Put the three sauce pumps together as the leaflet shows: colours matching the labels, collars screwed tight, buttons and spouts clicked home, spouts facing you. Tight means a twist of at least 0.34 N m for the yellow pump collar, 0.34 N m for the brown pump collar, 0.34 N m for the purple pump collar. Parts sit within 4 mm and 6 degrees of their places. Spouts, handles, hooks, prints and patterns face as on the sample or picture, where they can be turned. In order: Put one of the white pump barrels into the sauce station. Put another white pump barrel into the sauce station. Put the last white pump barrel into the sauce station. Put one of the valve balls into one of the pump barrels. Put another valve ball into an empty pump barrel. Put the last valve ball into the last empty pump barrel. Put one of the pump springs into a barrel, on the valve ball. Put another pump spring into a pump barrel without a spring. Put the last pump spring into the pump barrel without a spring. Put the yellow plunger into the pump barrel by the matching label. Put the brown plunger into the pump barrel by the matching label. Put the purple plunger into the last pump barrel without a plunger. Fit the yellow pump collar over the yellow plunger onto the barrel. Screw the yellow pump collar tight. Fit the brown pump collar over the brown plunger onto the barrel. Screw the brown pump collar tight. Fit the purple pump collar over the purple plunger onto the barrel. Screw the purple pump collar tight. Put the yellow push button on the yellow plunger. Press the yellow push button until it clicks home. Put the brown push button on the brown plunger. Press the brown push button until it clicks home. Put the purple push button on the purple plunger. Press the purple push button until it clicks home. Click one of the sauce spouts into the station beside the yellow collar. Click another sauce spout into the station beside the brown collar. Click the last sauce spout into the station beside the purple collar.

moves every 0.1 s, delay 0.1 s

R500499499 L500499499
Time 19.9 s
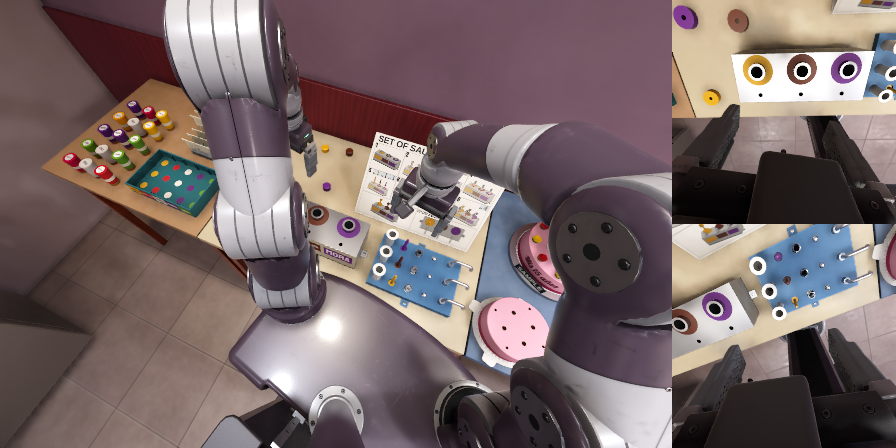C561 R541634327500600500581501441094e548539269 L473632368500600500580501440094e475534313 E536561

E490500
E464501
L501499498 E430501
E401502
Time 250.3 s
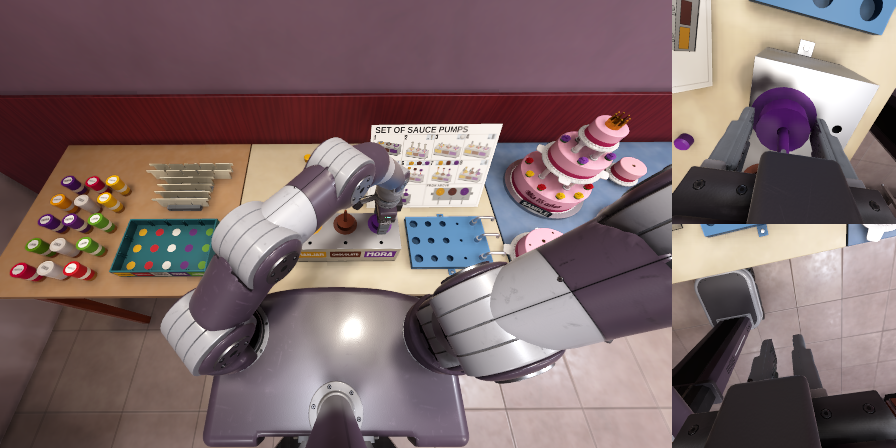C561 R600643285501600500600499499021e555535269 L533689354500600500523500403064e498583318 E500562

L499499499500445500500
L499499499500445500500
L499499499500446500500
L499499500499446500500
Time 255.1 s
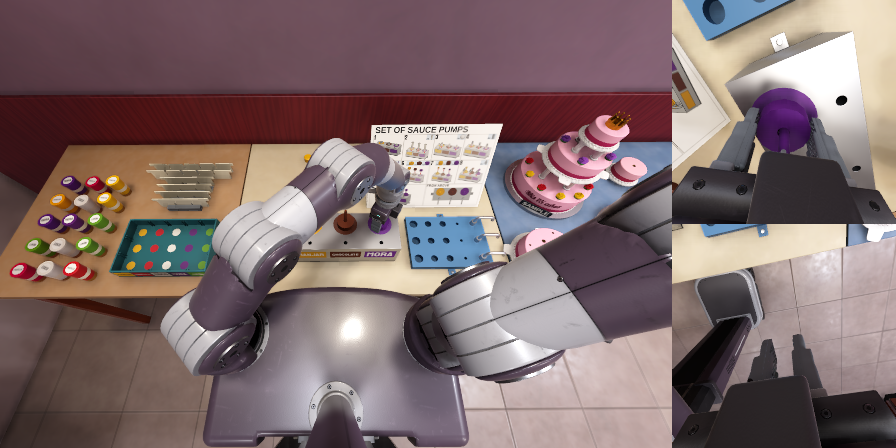C561 R600643285501600500600499499021e555535269 L533689354500600501430500429054e499584318 E500562

L498500499500549500500
L498499499499538500500
L498499499500523500500
L499499499500511500500
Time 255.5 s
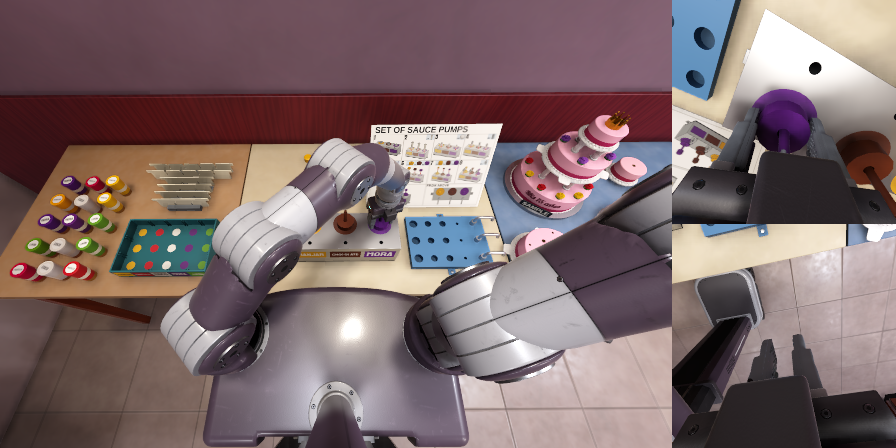C561 R600643285501600500600499499021e555535269 L533690354500600500402500481054e498584318 E500562

hold
hold
L499499499500509500500
L499499499500513500500
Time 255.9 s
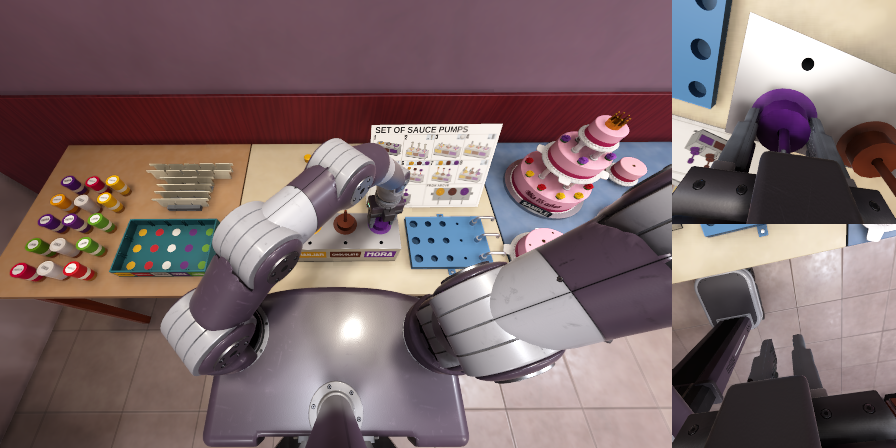C561 R600643285501600500600499499021e555535269 L534690354500600500401500485053e499584318 E500562

L499499499500511500500
hold
hold
L499500499500509500500
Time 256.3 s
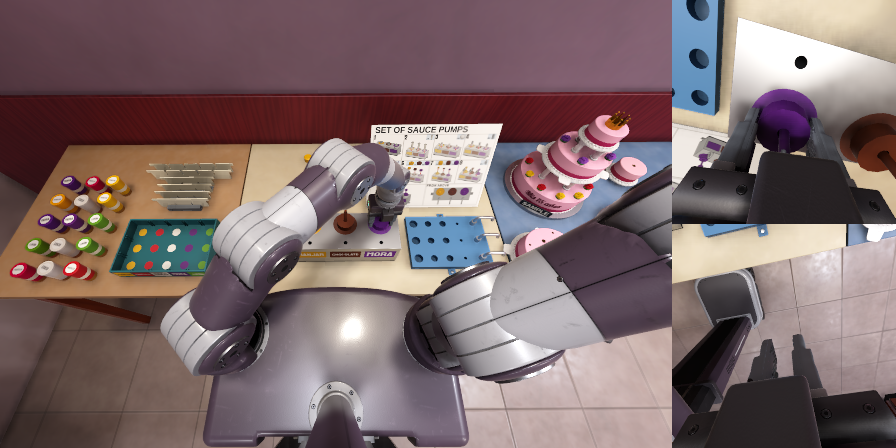C561 R600643285501600500600499499021e555535269 L533690354500600500400500495053e499584318 E500562

L499500499500513500500
L499500499500511500500
hold
hold
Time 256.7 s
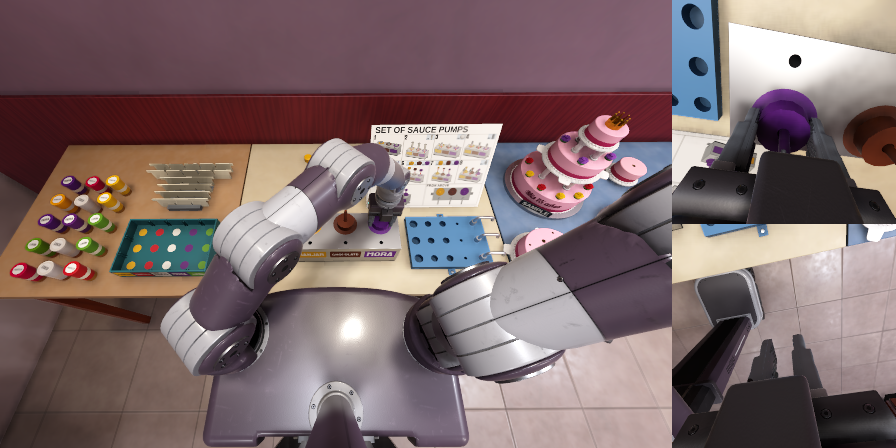C561 R600643285501600500600499499021e555535269 L534690354500600500400500504053e499584319 E500562

L499499499500510500500
L499500499500514500500
L499500499500513500500
hold
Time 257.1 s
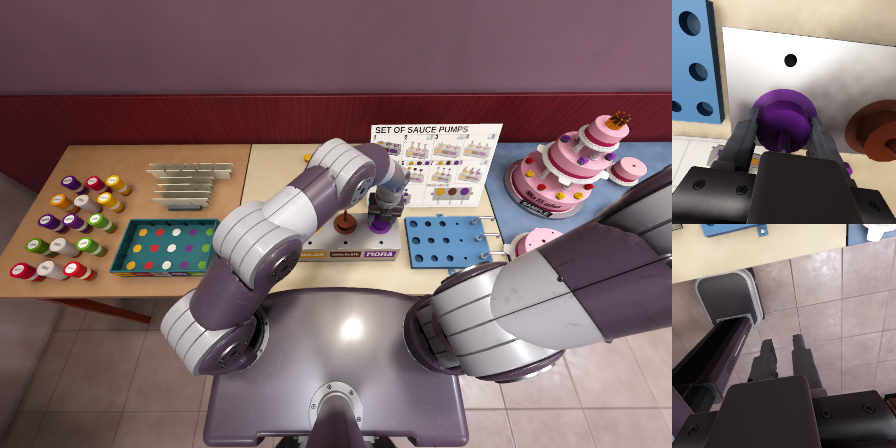C561 R600643285501600500600499499021e555535269 L534690354500600500401500513054e499584318 E500562

hold
L499499499500509500500
L499499499500513499500
L499499499500511499500
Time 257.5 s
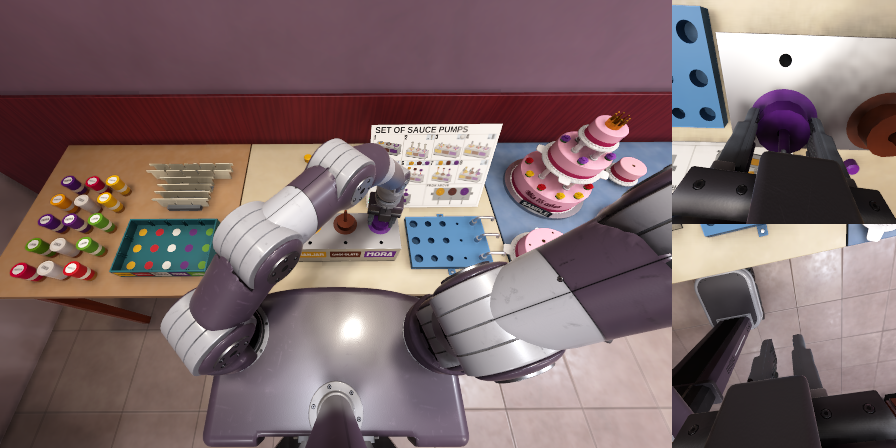C561 R600643285501600500600499499021e555535269 L533690354500600500402500521054e499584318 E500562

hold
hold
L499500500500508500500
L499500500500513500500
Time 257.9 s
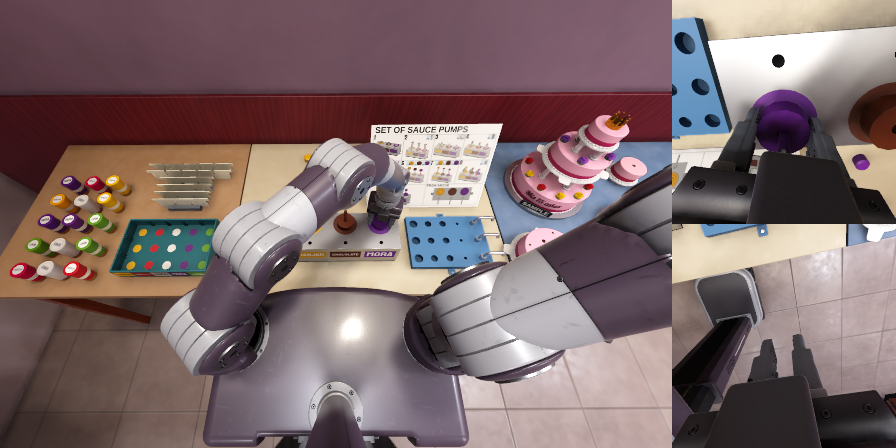C561 R600643285501600500600499499021e555535269 L533690354500600500404500527053e498584319 E500562

L499500499500510500500
hold
L499499499500502500490
hold
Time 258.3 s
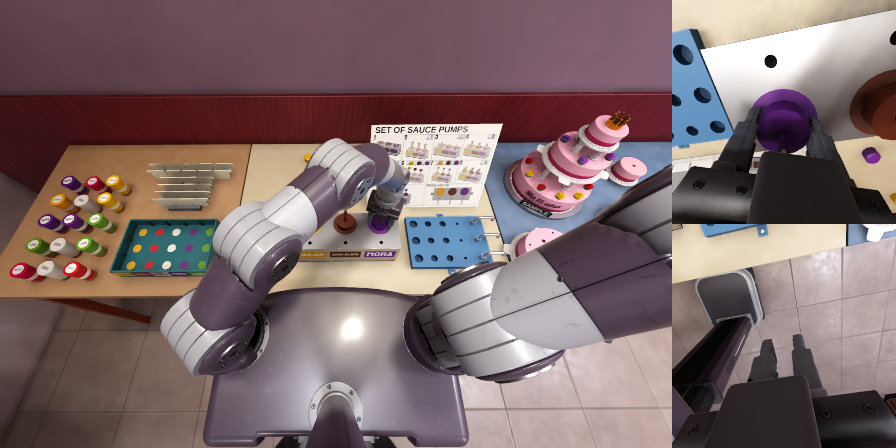C561 R600643285501600500600499499021e555535269 L533690354500600500407500537053e499584318 E500562

hold
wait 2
L499499499500501500512
hold
hold
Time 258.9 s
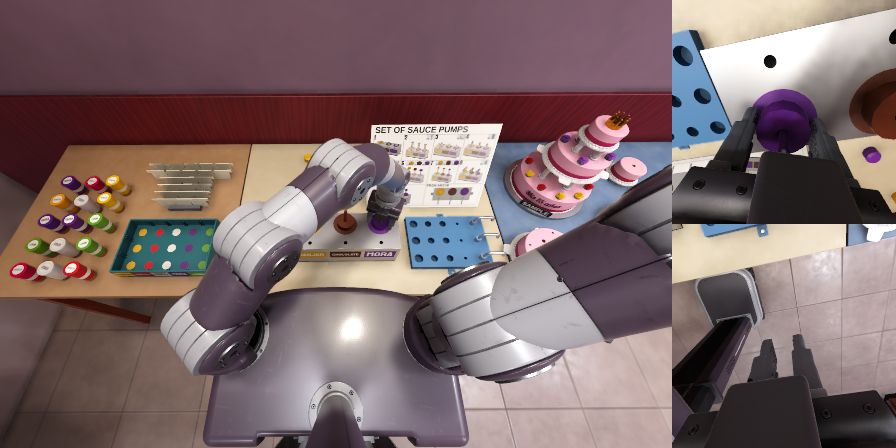C561 R600643285501600500600499499021e555535269 L533690354500600500407500538065e499584318 E500562

hold
L499496499501497499500
L499490499501491499500
L499484499500487500500
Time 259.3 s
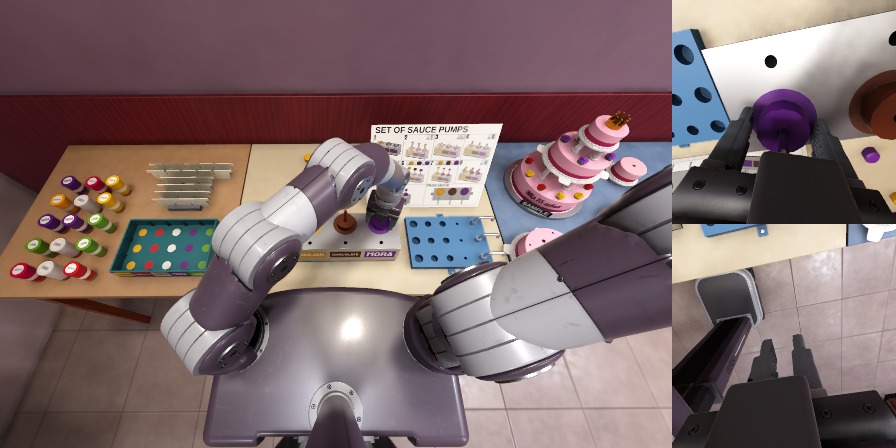C561 R600643285501600500600499499021e555535269 L533688354500600500405500533065e498582318 E500562

L499481499500484500500
L499480500500483500500
L499481499499483500500
L500480500500483500500
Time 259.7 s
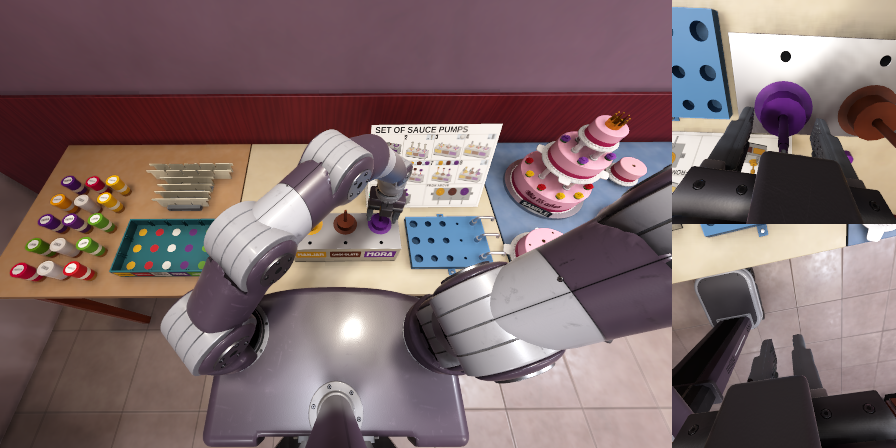C561 R600643285501600500600499499021e555535269 L533680354501600500400501509065e497577317 E500562

L499480500500483501500
L499480499500484501500
L499481499500484500500
L499482499500484500500
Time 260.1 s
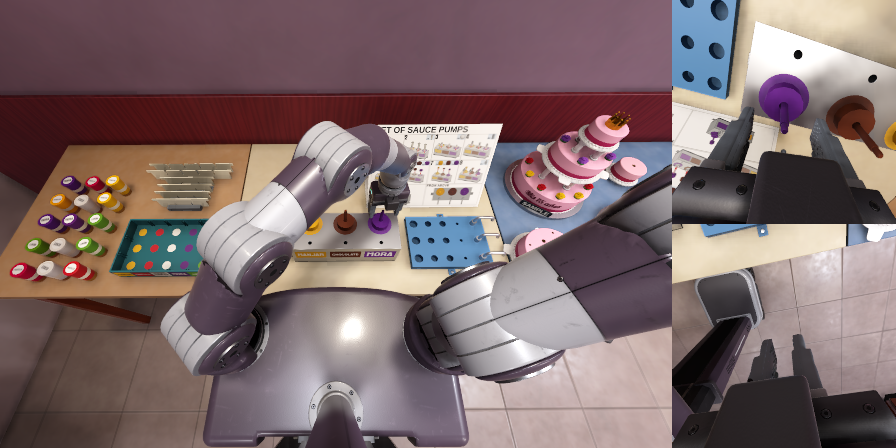C561 R600643285501600500600499499021e555535269 L533672354500600501401500485065e495572315 E500562

L499483499499485500500
L499487499499490500500
L499494500500495500500
hold
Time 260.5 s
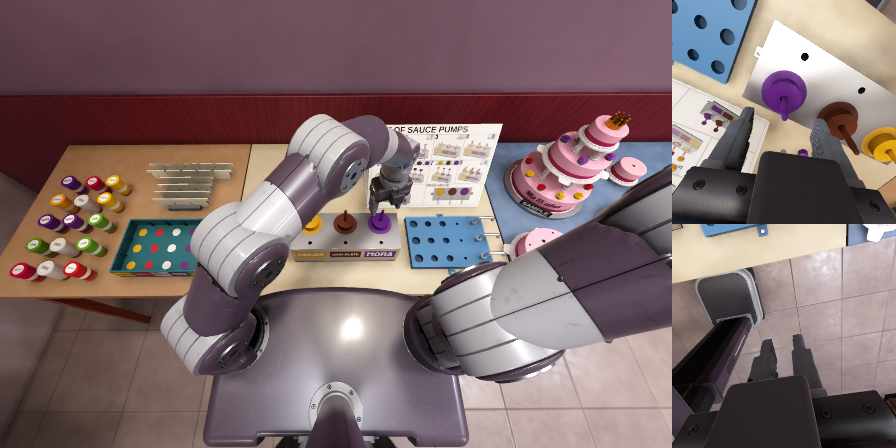C561 R600643285501600500600499499021e555535269 L533667354500600500405500469065e494569314 E500562

hold
L499499499
L492499500500497500487
L480498503500490500500
L469498505500484500500
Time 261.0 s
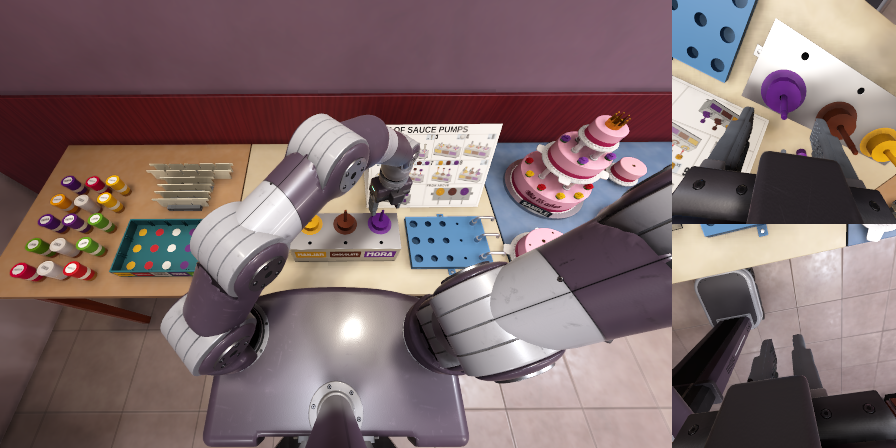C561 R600643285501600500600499499021e555535269 L531667354500600500406500466052e492568314 E500562

L464498506500481500500
L462498507500481500500
L462497507500481500500
L462498507500480501500
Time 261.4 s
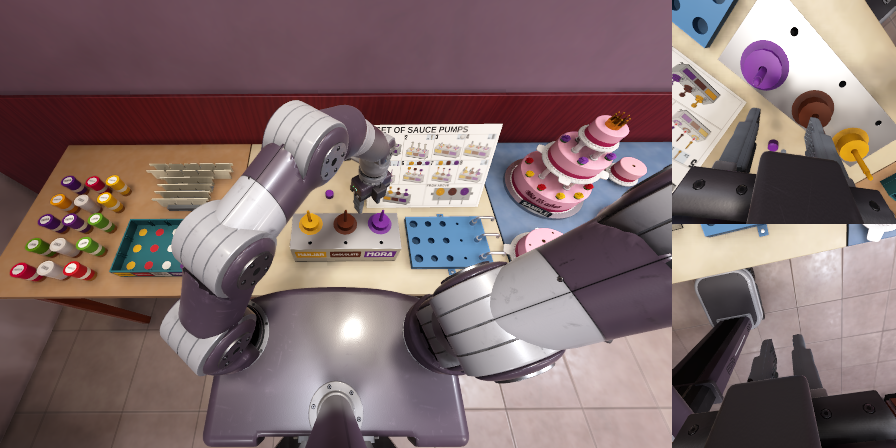C561 R600643285501600500600499499021e555535269 L517667357501600500418501442052e484563316 E500562

L462498507500480501500
L462498507500481501500
L462497506500481500500
L463497506500480500500
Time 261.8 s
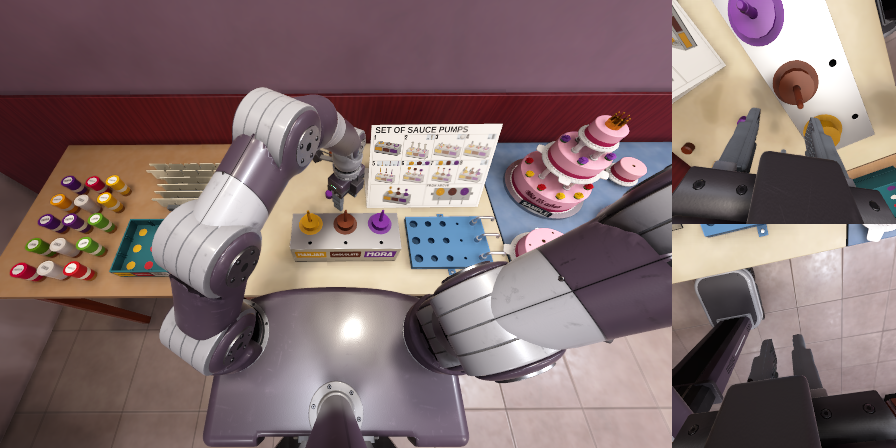C561 R600643285501600500600499499021e555535269 L501666361500600500438500421052e476560318 E500562

L462498507500480501500
L462498507500480501500
L462498507500481501500
L463498507500481501500
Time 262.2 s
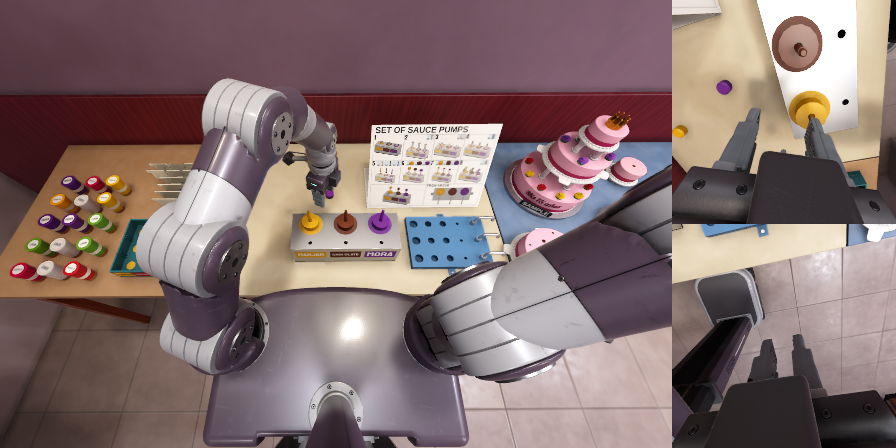C561 R601643285501600500600499499021e555535269 L486665364501600500464500407052e467559319 E500562

L463498506500481500500
L462498506500480500500
L462498507500480501500
L463498507500481501500
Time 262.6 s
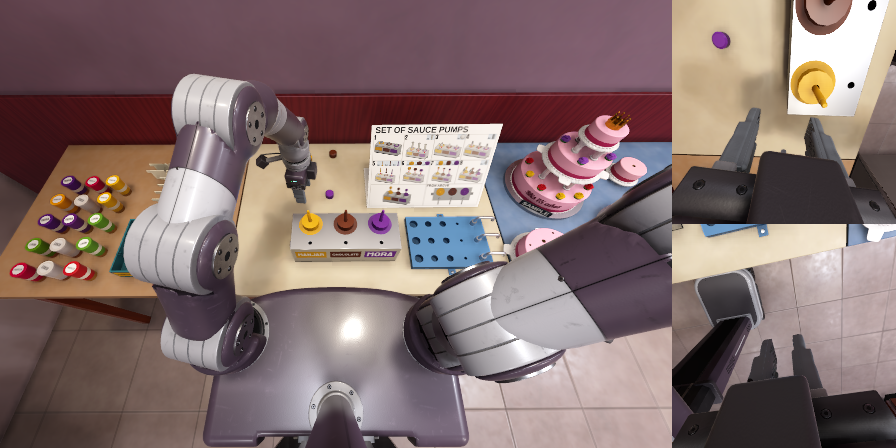C561 R601643285501600500600499499021e555535269 L471665368501600500492500400052e459558321 E500562

L463498507500481501500
L463498507500480501500
L463498507500480500500
L463498507500481500500
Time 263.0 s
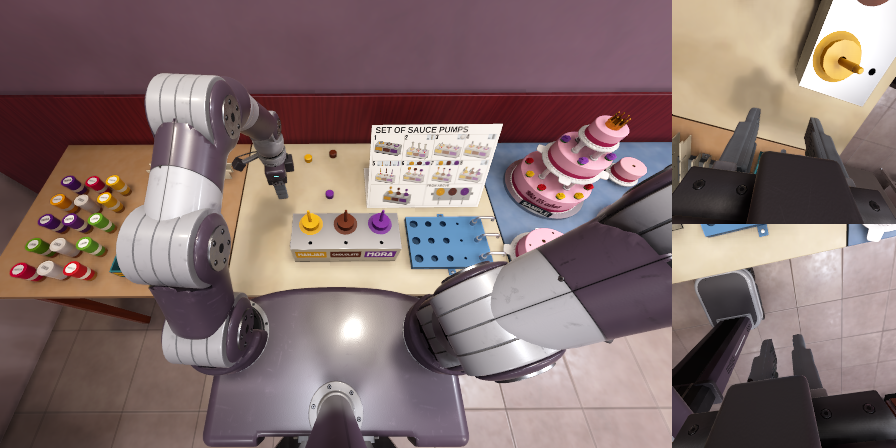C561 R601643285501600500600499499021e555535269 L455664371500600500521500402052e451559323 E500562

L463498507500481501500
L464498506500481501500
L467498506501483501500
L477498503500488501500
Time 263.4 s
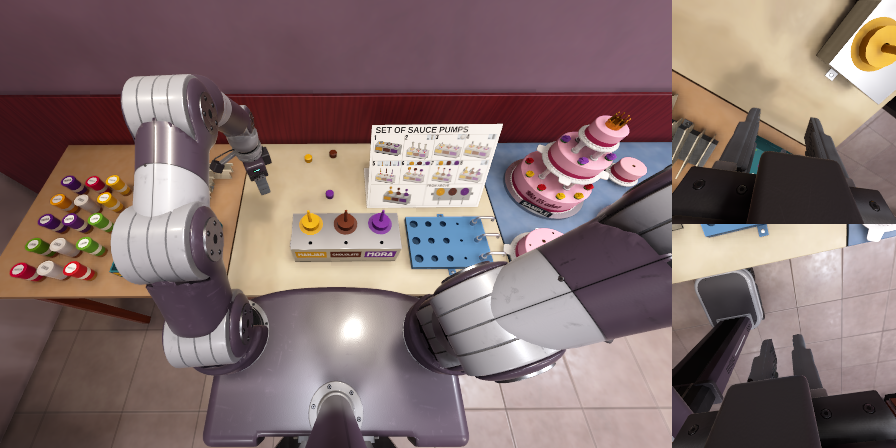C561 R601643285501600500600499499021e555535269 L440664375501600500547500412052e443560324 E500562

L489499501500494500500
hold
L500499499
hold
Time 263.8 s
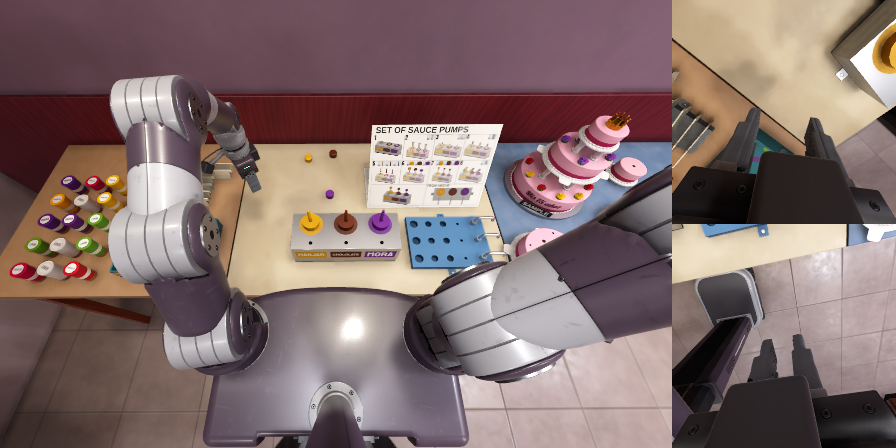C561 R601643285501600500600499499021e556535269 L436664376501600500554500416052e442560324 E500562

hold
hold
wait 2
L501499499 B502498500
B506493500
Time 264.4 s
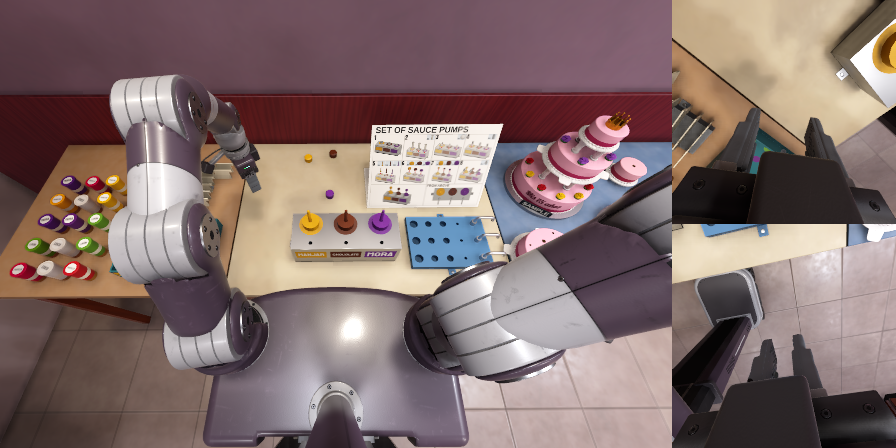C561 R601643285501600500600499499021e556535269 L436664375500600500554500416052e442560324 E500562

B513486500
B521478500
B528470500
B534463500
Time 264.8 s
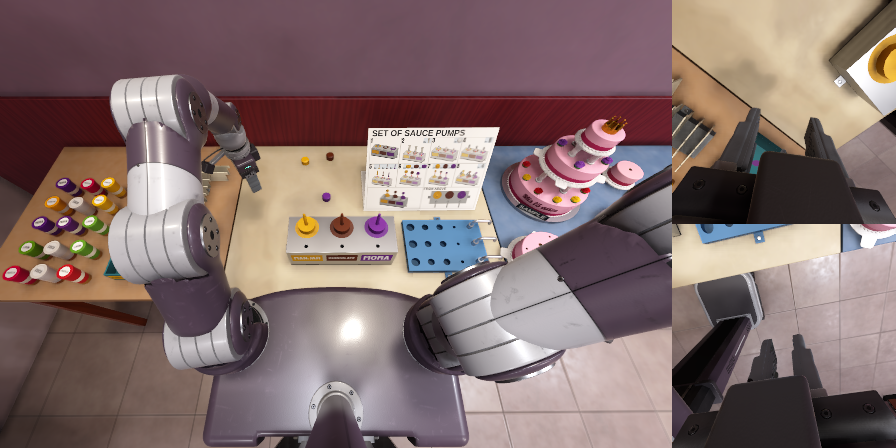C561 R601643285501600501600499499021e559535272 L437663376501600500554500416052e445560327 E500562

B539458500
B543455500
L500500500 B546452500
B548449500
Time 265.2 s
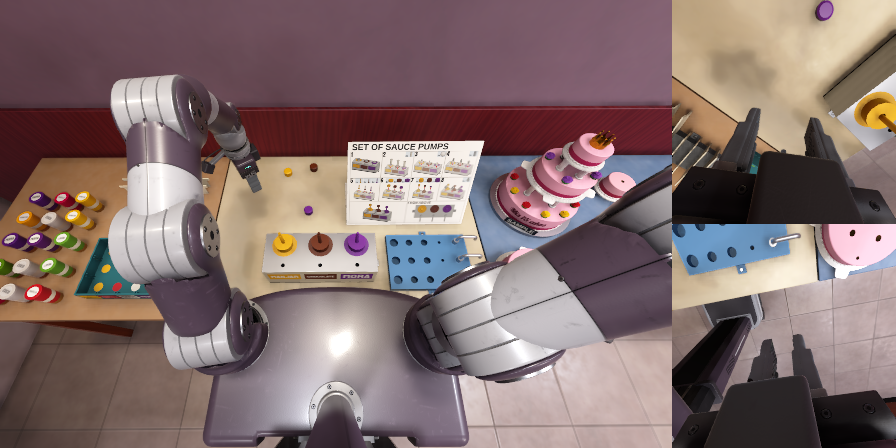C561 R601643285501600500600499499021e558535272 L436663376500600500554500416052e444560327 E500562

B548449499
B547450499
B545451500
B542455500
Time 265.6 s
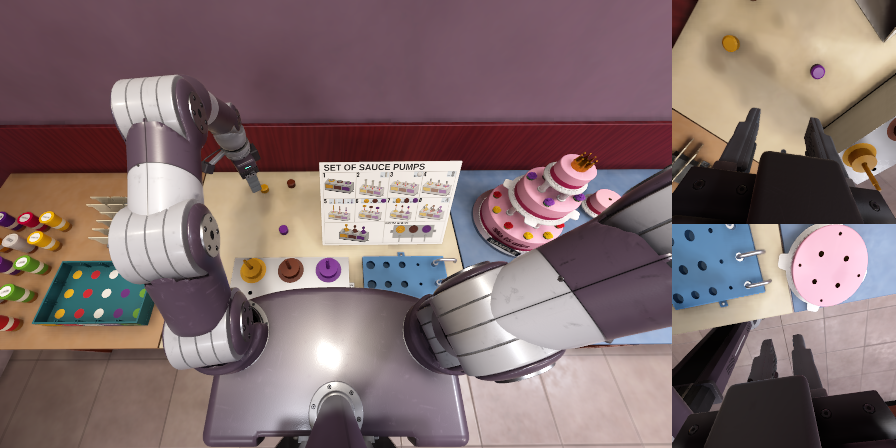C562 R600643284501600500600499499021e558535271 L436664375500600500554500416052e444560326 E500562

B538459500
B533465500
B527471500
B520479500
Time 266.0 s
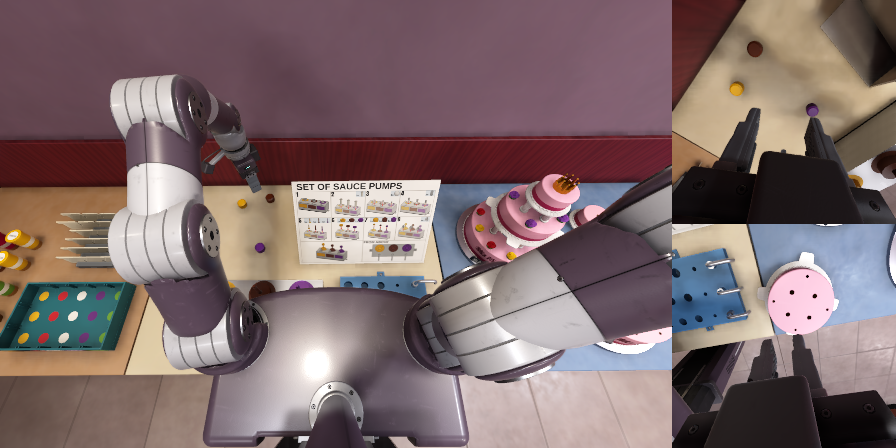C562 R600643284501600500600499499021e555535269 L435664375500600500554500416052e442560324 E500562

B513486500
B506494500
hold
hold
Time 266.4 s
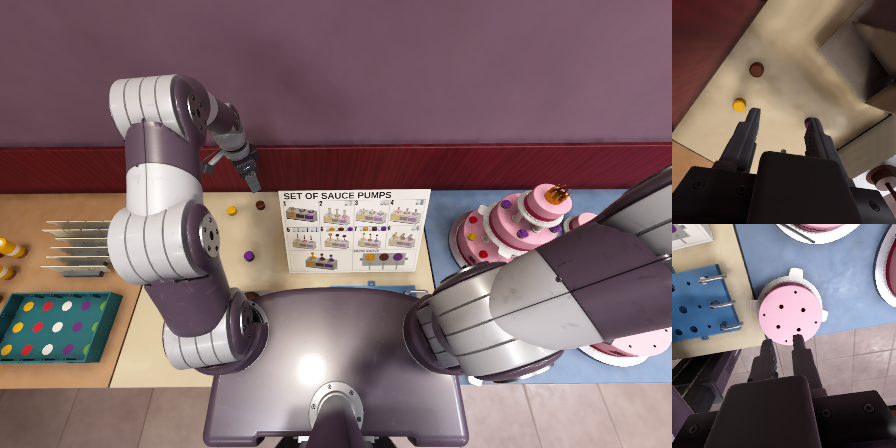C562 R600643284501600500600499499021e554535268 L435664375500600500554500416052e440560323 E500562

hold
hold
hold
hold
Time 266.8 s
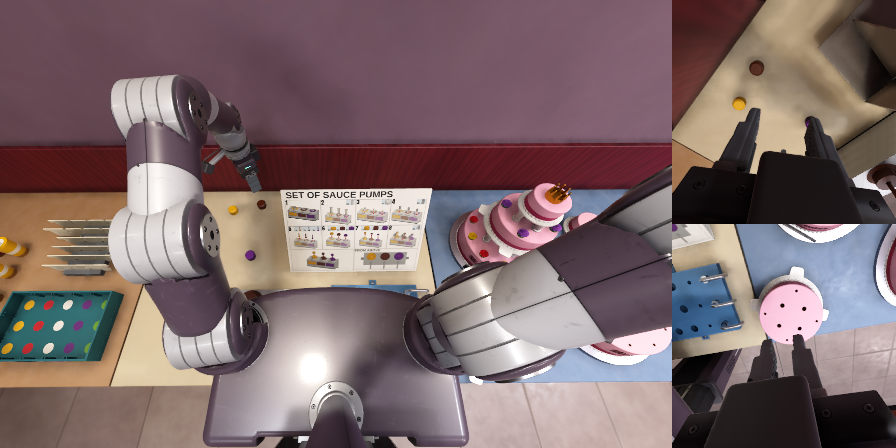C561 R601643285501600500600499499021e556535269 L436664376500600500554500416052e442560324 E500562

hold
hold
L491509500500493500500
L482520502500486500500
